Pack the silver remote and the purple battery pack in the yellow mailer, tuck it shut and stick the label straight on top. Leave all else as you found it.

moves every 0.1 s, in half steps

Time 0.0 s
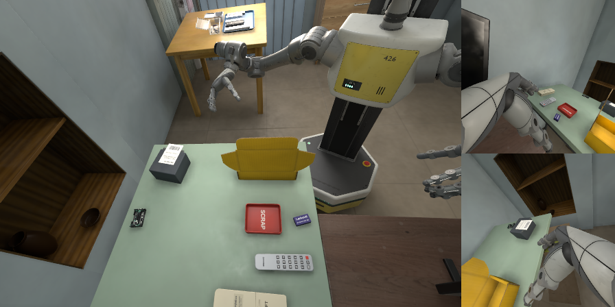C552 R473644424518549415405530497104t509490633i525612635m507613635r489613631e514670527 L603625317423560521542524588104t509510633i525388635m506387635r489387631e730643330

R501498502 L501498502
Li499500500m500502500
Li497500500m499521498r500511501
Li494500500m499547484r499545493
Li493500500m500559458r499564468
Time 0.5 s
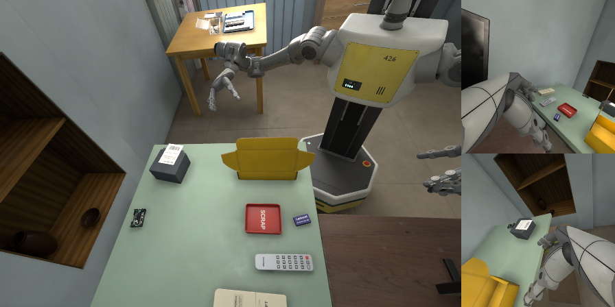C552 R473644424518549415405530497104t509490633i525612635m507613635r489613631e514670527 L603625317423560521542524588089t509510633i521388635m505422627r488416630e729643330

Lm501543454r500555443
Li497500500m501519466r501526448
Lr501505472
Lm500502493r501500492
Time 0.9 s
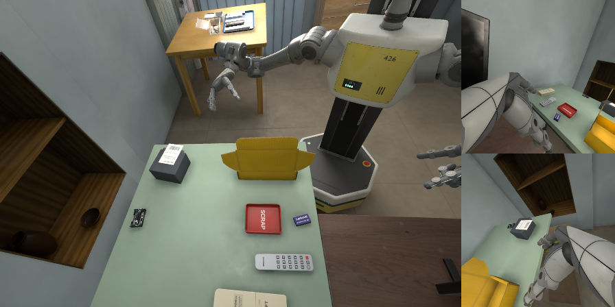C552 R473644424518549415405530497104t509490633i525612635m507613635r489613631e514670527 L603625317423560521542524588073t509510633i516388634m506453585r489457573e729643330

Lm500500495r501500498
Ri499500500m500498500
Ri497500500m499479498r500489501 Lr500500499
Ri494500500m498453484r499455493
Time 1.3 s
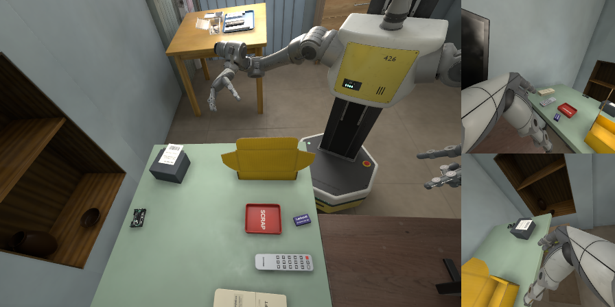C552 R473644424518549415405530497100t509490633i523612635m506600635r489607632e514670527 L603625317423560521542524588073t509510633i516388634m506453581r489457572e729643330

Ri493500499m500441458r499436468
Rm501457453r500445443
Rm502481466r501474448
Rr501494475
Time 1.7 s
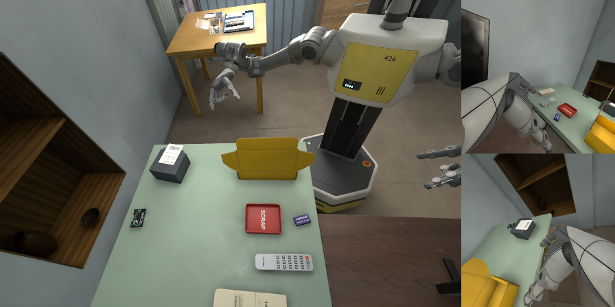C552 R473644424518549415405530497074t509490633i517612634m506547586r488543576e514670527 L603625317423560521542524588073t509510633i516388634m506453581r489457572e729643330

Rm500499493r501499493
Rm500500495r501500497
hold
Rr500501498
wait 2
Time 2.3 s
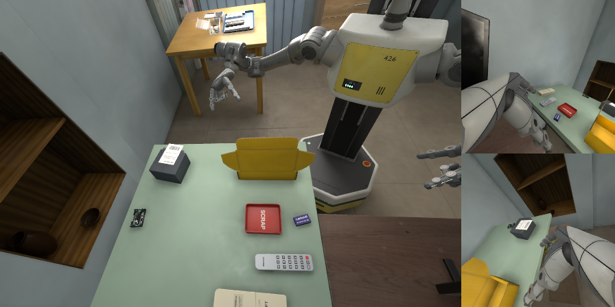C552 R473644424518549415405530497073t509490633i517612634m507547581r489543571e514670527 L603625317423560521542524588073t509510633i516388634m506453581r489457572e729643330

R503496500 L503496500
R501484502e499486498 L503484500e500486500
R501466502e500468500 L501468502e500470500
R501454502e497456500 L502454503e499456498
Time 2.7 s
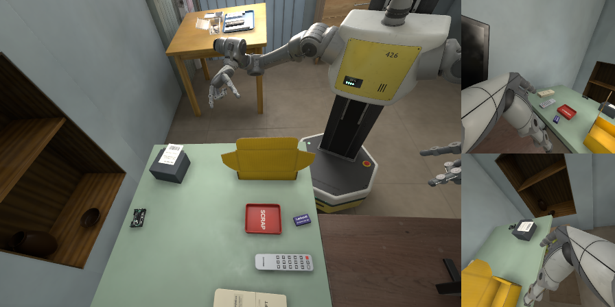C552 R473639424518549415405530497073t509490633i517612634m507547581r489543572e513666527 L603620317423560521542524588073t509510633i516388634m506453581r489457572e729639330

R503448500e494452499 L502448503e498454497
R501448502e494452499 L501450502e498454497
R501454502e497456500 L500454500e499456498
R501458502e500460500 L501458502e500460500
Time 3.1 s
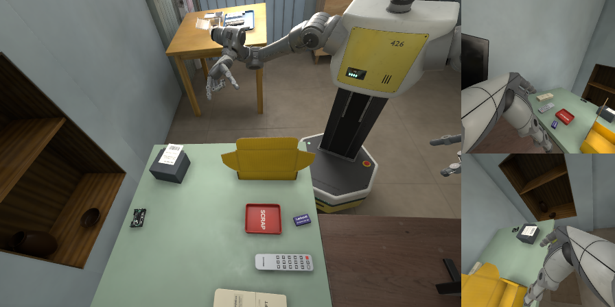C552 R473628424518549415405530497073t509490633i517612634m507547581r489543572e513656527 L603610317423560521542524588073t509510633i516388634m506453581r489457572e729629330

R501462502e502462499 L502462503e501464502
R501470502e507468500 L503470500e501470504
L503486500e501484504
hold
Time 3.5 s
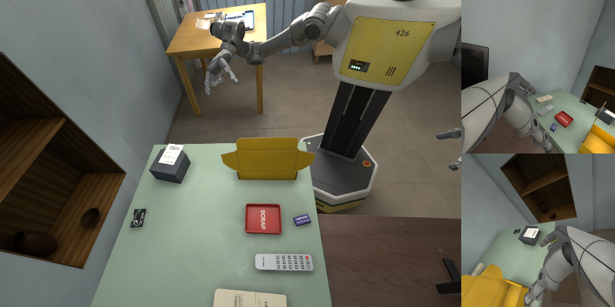C552 R473624424518549415405530497073t509490633i517612634m507547581r489543572e514649527 L603605317423560521542524588073t509510633i516388634m506453581r489457572e730622330

hold
hold
hold
hold
hold
L501498502
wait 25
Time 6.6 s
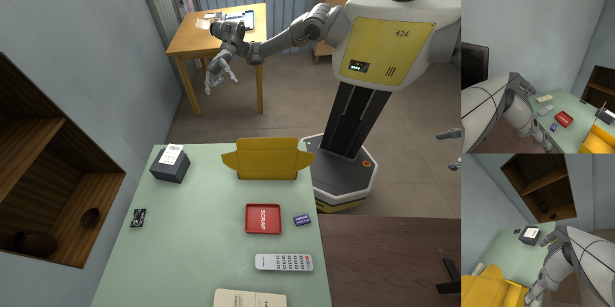C552 R473624424518549415405530497073t509490633i517612634m507547581r489543572e514649527 L603605317423560521542524588073t509510633i516388634m506453581r489457572e730622330

L476514488502490493500t501497501i500505501
L446530473506482485500t501494501i500508501
R500500500 L427540468507478482500t502491501i500510501e402496434
L417546468507476480500t502490500i500510500e383510433
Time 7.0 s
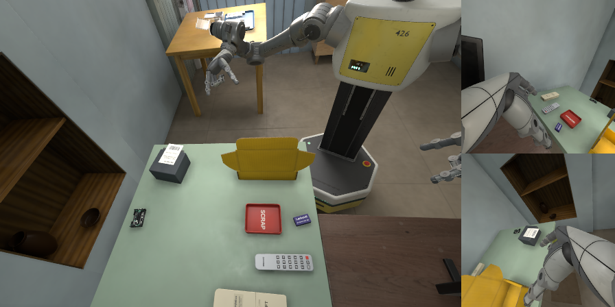C552 R473624424518549415405530497073t509490633i517612634m507547581r489543572e514649527 L593611312426566515534517592063t510504634i516396635m506453581r489457572e717621321

L408548470505476481500t502490500i500510500
L403548469505476481500t502491500i500511500
L398550470505478481500t502491500i500505500
L397550468504480482500t501496500i500505500
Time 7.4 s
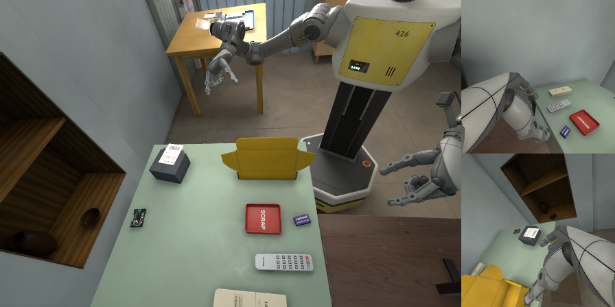C552 R473624424518549415405530497073t509490633i517612634m507547581r489543572e514649527 L572623304434575507520508598045t512492634i516408635m506453581r489457572e689624310

L396548464502482483500t501497500i500503500e368512486
L398548462503484485500t501497500e375512495
L397550461502486486500e380506502
L399548457500486487500t499500500i500502500e385500508
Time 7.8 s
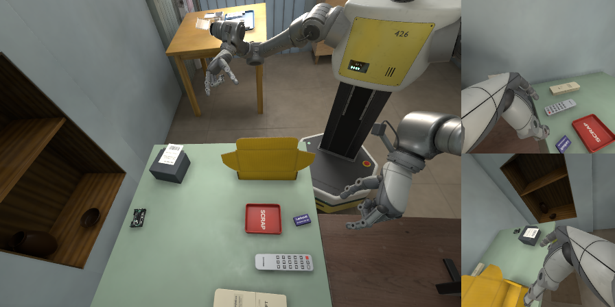C552 R473624424518549415405530497073t509490633i517612634m507547581r489543572e514650527 L549634296444583502510504599040t512488634i517411635m506453581r489457572e662625309

L401548453501488489500t500493499i500510499m500500498r500500498e390496514
L405550452501490489500t500499500i499500500m500500499r500499500e395494521
L412554452501490489500t500496500i500503500e402480520
L421556453503492490500t500502500i500494500m500500501r500500501e411458516
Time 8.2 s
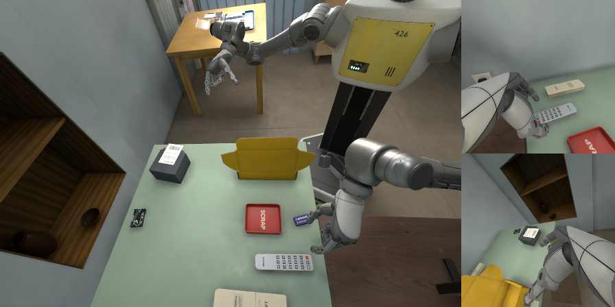C552 R473624424518549415405530497073t509490633i517612634m507547581r489543572e514649527 L528646285452588500502501600036t513486634i516414635m506453580r489456571e639623312

L434556457501494492500i500497500e422458517
L448558462501496492500e427470523
L465556471501498494500e441484522
L479550479499498496500e456496521
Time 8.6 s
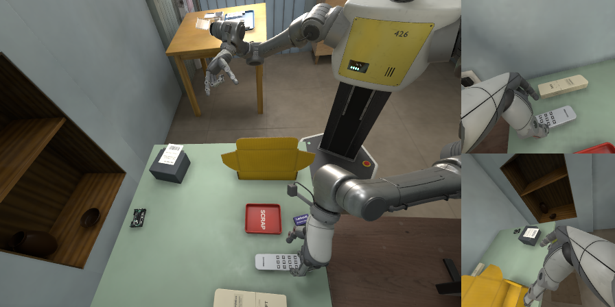C552 R473624424518549415405530497073t509490633i517612634m507547581r489543572e514649527 L516659277458591501500499600038t513487634i516411635m506453580r489457571e625615316

L491532489
L499510498500500500500
hold
hold
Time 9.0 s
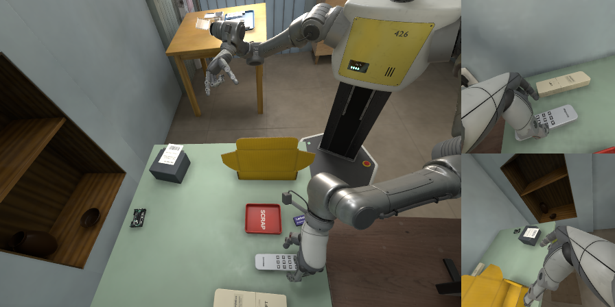C552 R473624424518549415405530497073t509490633i517612634m507547581r489543572e514649527 L515663275460591501499499600038t513487634i516411635m506453580r489457571e622616318

hold
hold
hold
L504496502
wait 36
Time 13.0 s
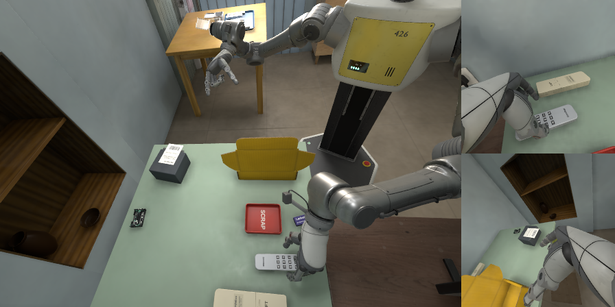C552 R473624424518549415405530497073t509490633i517612634m507547581r489543572e514649527 L515663276459591500499499600038t513487634i516411635m506453580r489457571e622616318

L501522504
L499546506
L498552504
L498544504500498500500e486506511
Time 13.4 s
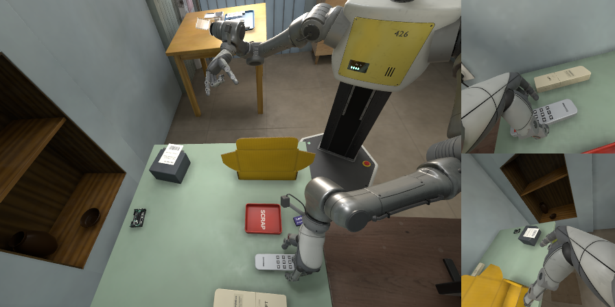C552 R473624424518549415405530497073t509490633i517612634m507547581r489543572e514649527 L514671276460591501499499600038t513487634i516411635m506453580r489457571e621619319

L498534501e485500509
L498526501
L501516502
L503504500
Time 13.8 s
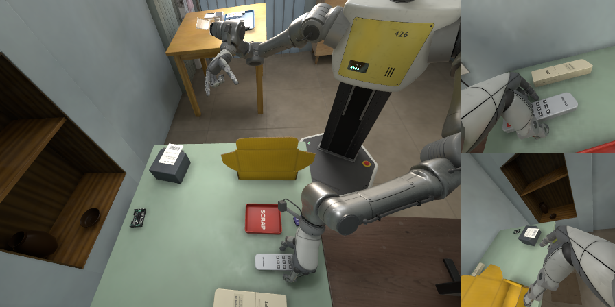C552 R473624424518549415405530497073t509490633i517612634m507547581r489543572e514650527 L513677276460591500499499600038t513487634i516411635m506453580r489457571e619620321

hold
Lt500499500i500502500
Lt501496500i500505500
hold
Li500505500
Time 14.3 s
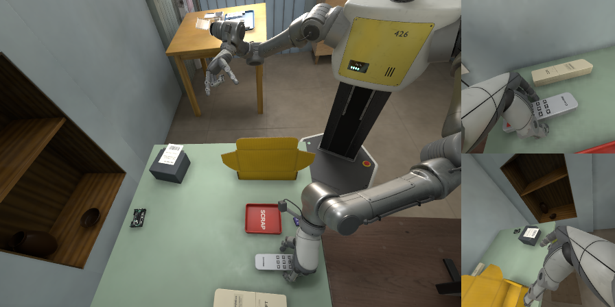C552 R473624424518549415405530497073t509490633i517612634m507547581r489543572e514650527 L513677276459591501499499600035t513485634i516416635m506453580r489457571e619620321

Li500505500
Li500505500
Li500505500
Lt501497501i500505500
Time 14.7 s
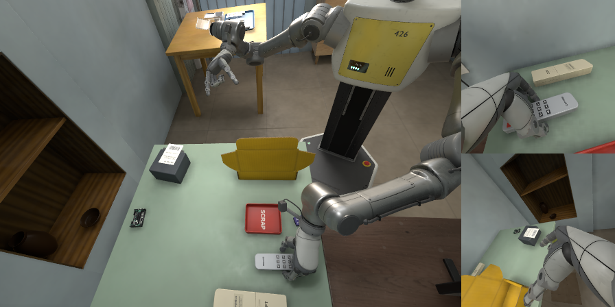C552 R473624424518549415405530497073t509490633i517612634m507547581r489543572e514650527 L513677276459591501499499600032t513485634i516420636m506453580r489457571e619620321

Lt501496501i500505500
Li500505500
Lt501495500i500505500
Lt501494500i500506500
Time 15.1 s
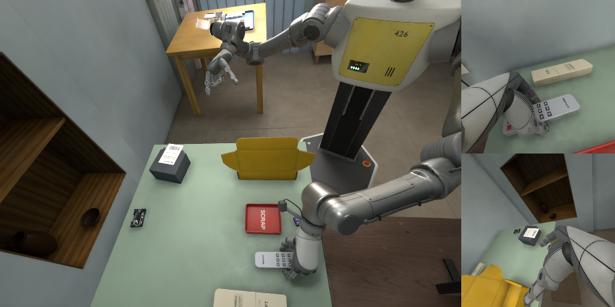C552 R473624424518549415405530497073t509490633i517612634m507547581r489543572e514650527 L513677276459591501499499600028t513483634i517425636m506453580r489457571e619620321

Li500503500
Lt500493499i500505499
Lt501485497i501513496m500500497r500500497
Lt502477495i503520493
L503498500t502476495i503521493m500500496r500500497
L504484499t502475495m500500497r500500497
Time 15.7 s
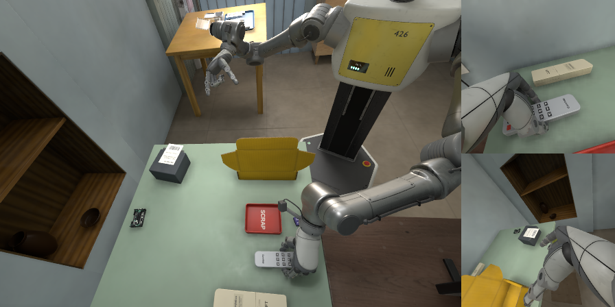C552 R473624424518549415405530497073t509490633i517612634m507547581r489543572e514650527 L513677276460592501499499600025t513482634i517428635m507453577r489457568e619620321

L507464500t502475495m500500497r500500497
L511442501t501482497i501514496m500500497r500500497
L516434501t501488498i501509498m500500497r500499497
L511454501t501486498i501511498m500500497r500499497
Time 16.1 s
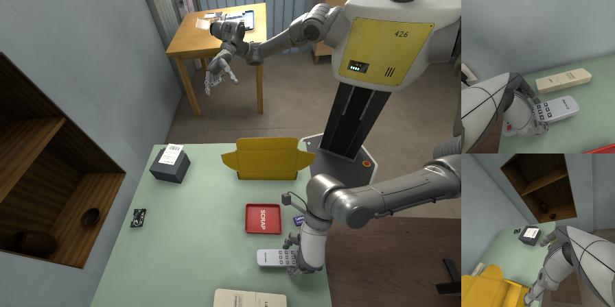C552 R473623424518549415405530497073t509490633i517612634m507547581r489543572e514650527 L515665276459591500499499600026t513482634i516427635m507453573r489456564e622615318

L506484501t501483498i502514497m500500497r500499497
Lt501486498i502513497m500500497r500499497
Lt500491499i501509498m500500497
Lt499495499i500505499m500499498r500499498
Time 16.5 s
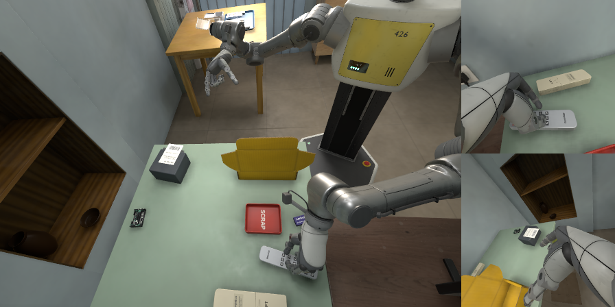C552 R473624424518549415405530497073t509490633i517612634m507547581r489543572e514650527 L515665276460591500499499600006t516469632i518439633m507453569r489455561e623614317

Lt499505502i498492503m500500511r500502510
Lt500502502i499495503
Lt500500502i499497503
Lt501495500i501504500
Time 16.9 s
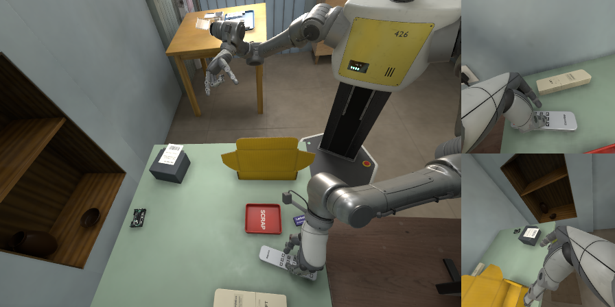C552 R473624424518549415405530497073t509490633i517612634m507547581r489543572e514650527 L515665276460591500499499600009t515469634i517435636m507453580r489457571e623614317

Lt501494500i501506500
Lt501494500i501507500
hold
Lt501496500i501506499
